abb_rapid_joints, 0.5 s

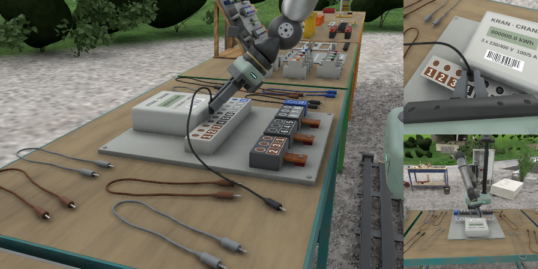R joints 49 33 44 138 -23 -19 -21, 513 15 889, 63 33 -71, 46 -89 0, 11. Torso joints 503. Base. Camera 205 916 1170, 33 -88 -35, -94 -35 -1
MoveAbsJ [49.3,33.5,44.3,137.6,-23.3,-18.6,-20.6], vmax, fine, tool0;
g_MoveTo 11.1;
Set_torso [502.8];
Set_base [0.0,0.0,0.0];

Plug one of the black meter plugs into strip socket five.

MoveAbsJ [47.5,35.6,41.8,137.5,-23.0,-21.1,-22.2], vmax, fine, tool0;
g_MoveTo 0.1;
